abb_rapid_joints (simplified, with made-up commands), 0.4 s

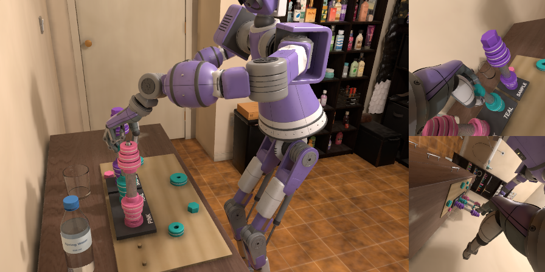R joints -42 56 38 108 -20 59 -14, 329 -352 204, 94 30 -15, -30 95 0, 96, tips 15 -12 123, 21 106 124, 4 106 125, -13 107 122. L joints 109 51 -100 93 77 -46 22, 578 193 209, -1 1 -100, -90 44 1, 29, tips 16 -25 124, 24 -68 125, 6 -68 125, -10 -41 57. Torso joints 486. Base. Camera 666 1133 677, -30 -85 -42, -95 32 3
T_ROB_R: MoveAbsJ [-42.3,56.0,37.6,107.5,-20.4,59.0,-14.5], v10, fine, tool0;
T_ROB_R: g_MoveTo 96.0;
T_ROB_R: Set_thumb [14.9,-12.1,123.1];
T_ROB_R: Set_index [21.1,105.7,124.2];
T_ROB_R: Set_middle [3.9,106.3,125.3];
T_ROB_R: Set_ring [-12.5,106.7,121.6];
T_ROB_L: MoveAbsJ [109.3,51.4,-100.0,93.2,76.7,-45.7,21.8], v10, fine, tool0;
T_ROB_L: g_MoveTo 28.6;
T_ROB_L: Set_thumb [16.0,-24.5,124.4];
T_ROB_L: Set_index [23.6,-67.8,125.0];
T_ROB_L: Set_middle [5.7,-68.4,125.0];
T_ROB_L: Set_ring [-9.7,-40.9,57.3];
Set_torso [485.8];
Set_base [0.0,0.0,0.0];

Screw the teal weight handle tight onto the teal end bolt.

T_ROB_R: Set_thumb [14.9,-12.0,123.1];
T_ROB_R: Set_ring [-12.6,106.7,121.6];
T_ROB_L: MoveAbsJ [100.4,46.1,-85.4,73.1,110.0,-59.0,-45.0], v300, fine, tool0;
T_ROB_L: g_MoveTo 13.6;
T_ROB_L: Set_thumb [14.5,-39.6,120.4];
T_ROB_L: Set_index [22.6,-60.5,123.2];
T_ROB_L: Set_middle [5.8,-60.8,122.4];
T_ROB_L: Set_ring [-10.2,-42.2,56.1];
